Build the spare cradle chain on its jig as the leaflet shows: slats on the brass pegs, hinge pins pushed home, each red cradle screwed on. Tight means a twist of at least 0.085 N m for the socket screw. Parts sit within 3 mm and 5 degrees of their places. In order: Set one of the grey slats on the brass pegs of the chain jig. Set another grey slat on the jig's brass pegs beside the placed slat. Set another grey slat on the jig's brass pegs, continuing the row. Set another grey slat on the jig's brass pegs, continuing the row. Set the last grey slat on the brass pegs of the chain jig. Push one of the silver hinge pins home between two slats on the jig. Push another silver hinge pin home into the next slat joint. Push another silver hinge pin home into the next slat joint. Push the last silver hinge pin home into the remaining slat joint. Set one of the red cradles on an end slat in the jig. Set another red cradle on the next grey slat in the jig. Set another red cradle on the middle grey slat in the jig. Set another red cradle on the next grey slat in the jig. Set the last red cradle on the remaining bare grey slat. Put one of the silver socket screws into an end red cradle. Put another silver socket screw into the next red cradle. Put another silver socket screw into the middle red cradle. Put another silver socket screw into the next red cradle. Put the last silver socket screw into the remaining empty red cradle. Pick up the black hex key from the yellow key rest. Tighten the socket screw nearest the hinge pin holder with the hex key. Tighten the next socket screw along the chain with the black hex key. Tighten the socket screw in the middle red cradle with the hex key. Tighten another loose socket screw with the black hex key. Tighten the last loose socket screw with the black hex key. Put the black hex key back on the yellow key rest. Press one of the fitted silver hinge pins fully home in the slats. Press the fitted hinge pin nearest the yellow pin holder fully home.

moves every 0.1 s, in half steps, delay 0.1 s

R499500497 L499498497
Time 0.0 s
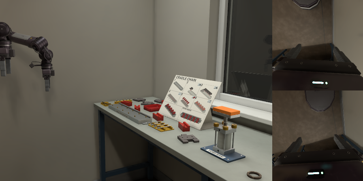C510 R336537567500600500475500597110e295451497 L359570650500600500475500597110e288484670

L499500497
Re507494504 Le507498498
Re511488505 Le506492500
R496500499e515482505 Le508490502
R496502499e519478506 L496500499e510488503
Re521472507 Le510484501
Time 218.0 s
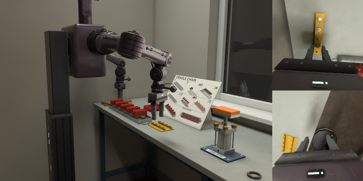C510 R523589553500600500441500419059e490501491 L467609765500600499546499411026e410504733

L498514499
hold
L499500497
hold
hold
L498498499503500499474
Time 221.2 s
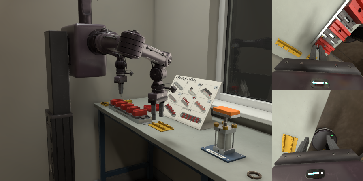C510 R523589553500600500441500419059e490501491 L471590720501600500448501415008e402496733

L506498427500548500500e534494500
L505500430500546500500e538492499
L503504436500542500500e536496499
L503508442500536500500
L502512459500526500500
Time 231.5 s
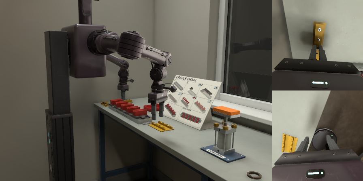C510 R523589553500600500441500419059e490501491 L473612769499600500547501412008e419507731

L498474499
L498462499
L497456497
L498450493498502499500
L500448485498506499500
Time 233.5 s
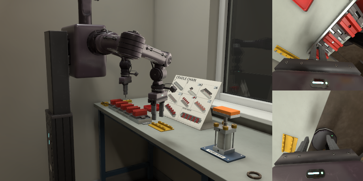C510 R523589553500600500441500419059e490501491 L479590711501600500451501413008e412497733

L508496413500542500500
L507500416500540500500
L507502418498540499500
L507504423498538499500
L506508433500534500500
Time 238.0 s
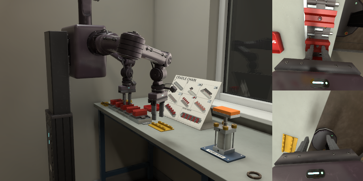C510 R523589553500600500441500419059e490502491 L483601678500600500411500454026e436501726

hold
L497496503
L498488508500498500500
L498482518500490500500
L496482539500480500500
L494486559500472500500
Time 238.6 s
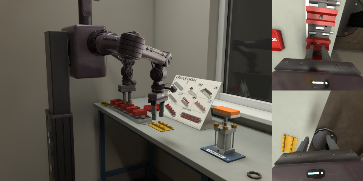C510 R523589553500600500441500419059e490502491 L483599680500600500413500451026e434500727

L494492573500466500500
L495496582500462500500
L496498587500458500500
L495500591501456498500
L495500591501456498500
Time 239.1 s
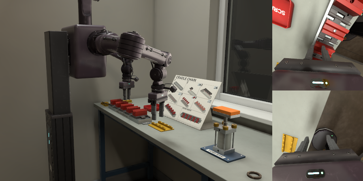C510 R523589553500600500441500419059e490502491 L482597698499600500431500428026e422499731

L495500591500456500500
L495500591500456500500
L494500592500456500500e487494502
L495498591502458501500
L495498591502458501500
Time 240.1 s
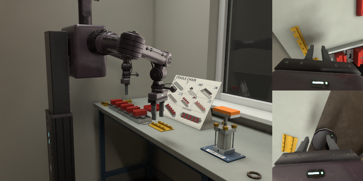C510 R523589553500600500441500419059e490502491 L480597751500600500513500401026e414500733

L497514577500462500500
L496526566502468501500
L497534551503476499500
L497534529503486499500
L497526510500494500500
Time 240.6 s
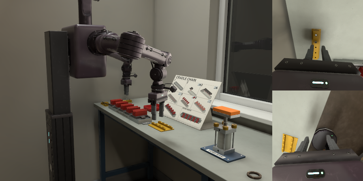C510 R523589553500600500441500419059e490502491 L479603771500600500544500410026e424505730

L497512501500498500500
hold
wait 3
L499498497
hold
hold
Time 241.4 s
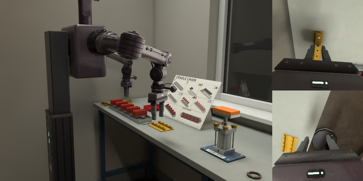C510 R523589553500600500441500419059e490502491 L479606773500600500547500412026e427507729

Re509486505 L499504497
L497510497
L497518495
L499520496
L499516497
L499512497
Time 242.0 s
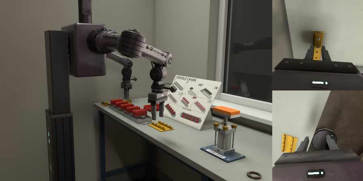C510 R523589553500600500441500419059e490500491 L480610772500600500547500412026e428508728

L499506497
hold
hold
hold
L499498497503502499474
hold
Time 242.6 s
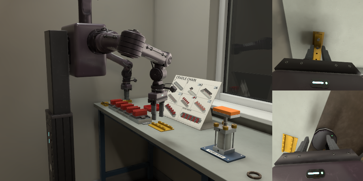C510 R523589553500600500441500419059e490500491 L480612772500600500547500412026e429510728

L496498499500500500500
hold
hold
hold
hold
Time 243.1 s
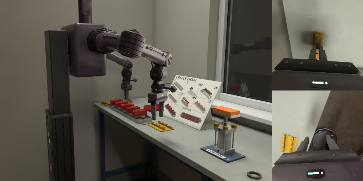C510 R523589553500600500441500419059e490500491 L480612772500600500546500411010e429509728

hold
L499492497
L499480497
L498468499
L498460499
L498454493
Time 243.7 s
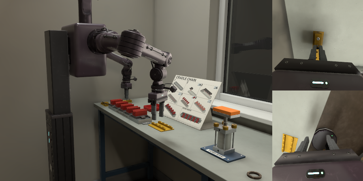C510 R523589553500600500441500419059e490500491 L480608772500600501546501411008e427507729

L499448491500502500500
L500448481500508500500
L502450465500514500500
L503458449500520500500
L506468435498524499500
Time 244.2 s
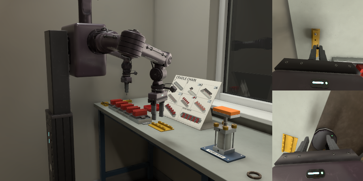C510 R523589553500600500441500419059e490500491 L480595768500600501541501409008e420500732

L507480425498528499500
L509490417499534502500
L509496411500536500500
L510498409500534500500
L508498408498534499500
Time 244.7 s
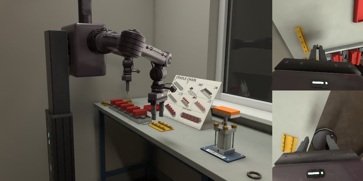C510 R523589553500600500441500419059e490500491 L483590747500600501513501401008e414498733

L510498409498536499500e515494500
L509498411500536500500
L509496411500536500500
L510498409498536499500
L509498411498536499500
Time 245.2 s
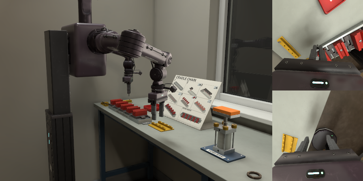C510 R523589553500600500441500419059e490500491 L485590725501600501483501402008e416497732

L509498411500536500500
L507498410500534500500
Re506498502 L507498410500534500500e553486485
L509498411500536500500e560474481
L509496411500536500500
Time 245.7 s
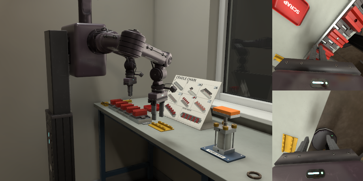C510 R523589553500600500441500419059e490500491 L489590697501600500447501415008e427496730

L509498411498534499500
L508500413498534499500
L507500416500534500500
L507500418500534500500
L507506425500530500500
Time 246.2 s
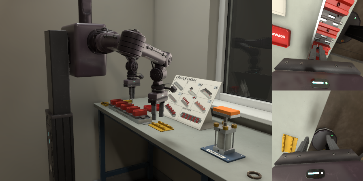C510 R523589553500600500441500419059e490500491 L492590673501600500422501437008e444495722

L504512440498524499500
L502516461498516499500
L499512483
L499506496500502500500
hold
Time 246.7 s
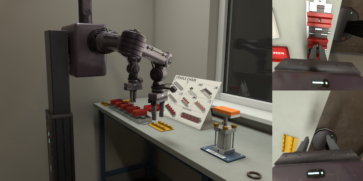C510 R523589553500600500441500419059e490500491 L493593658500600500411500453008e454497715

hold
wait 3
L497498503
hold
hold
hold
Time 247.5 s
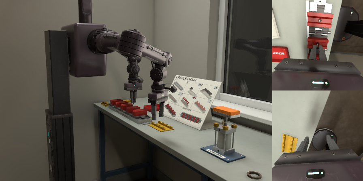C510 R523589553500600500441500419059e490500491 L493593659500600500411500454008e454497715

L496500501
L496504501
L496506501
L496504501
L497506501
L497508501
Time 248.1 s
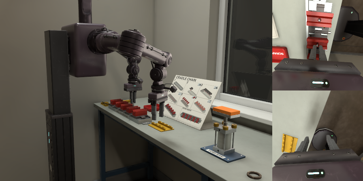C510 R523589553500600500441500419059e490500491 L493594659500600500411500454008e454498715

L497508501
L497508501
L497510501
L496510501
L496510501
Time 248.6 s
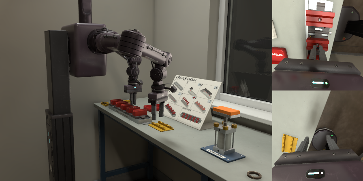C510 R523589553500600500441500419059e490500491 L493597659500600500411500454008e454500715

L497510501
L498510499e506498495
L498508499
L498508499
L497510501
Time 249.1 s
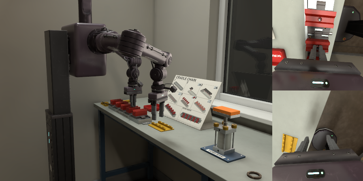C510 R523589553500600500441500419059e490500491 L493600659500600500411500454008e455500714

L497508501
hold
hold
L497500501
hold
hold
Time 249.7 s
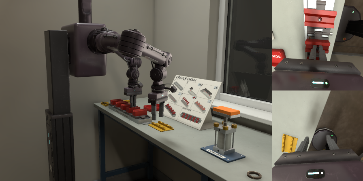C510 R523590553500600500441500419059e490500491 L493601659500600500411500454008e455501714

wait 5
L497498501500500500518
hold
hold
hold
hold
L497496503
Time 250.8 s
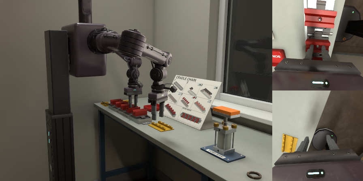C510 R523589553500600500441500419059e490500491 L493601659500600500411500454026e455501714

L496488507500498500500
L495484524500490500500
L494486546500482500500
L494490565500476500500
L493492577500470500500
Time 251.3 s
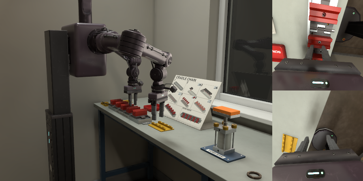C510 R523589553500600500441500419059e490500491 L493598664500600500415500447026e451499717

L492496586500466500500
L492498592500466500500
L492498594500464500500
L492500594502464501500
L492500594502464501500
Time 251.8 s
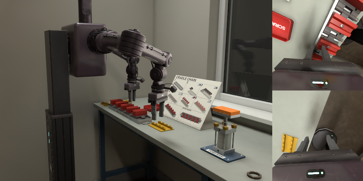C510 R523589553500600500441500419059e490500491 L491597688500600500436500423026e436498727

L492500594500464500500
L494498594500464500500
L492498594500464500500e474492509
L492498594501464498500
L494500594503464499500
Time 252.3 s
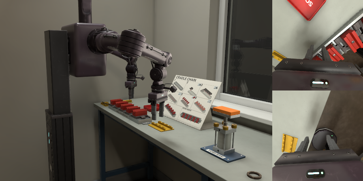C510 R523589553500600500441500419059e490500491 L490597711499600500463499407026e425497731

L494500594502464501500
L492498594500464500500
L492498594500464500500
L492500592500464500500
L492500592500464500500
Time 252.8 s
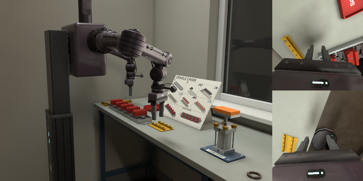C510 R523589553500600500441500419059e490499491 L488597740500600500500500400026e421498731

L492498592502464501500
L493502590502464501500
L494508586503466499500
L495518578503470499500
L492532565500474500500
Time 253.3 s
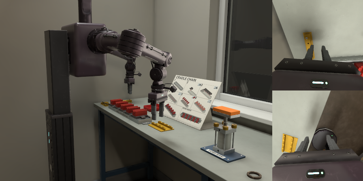C510 R523589553500600500441500419059e490499491 L487598766500600500534500406026e428501729

L495536544500482500500
L499530523
L498518508503498499500
L496506499
hold
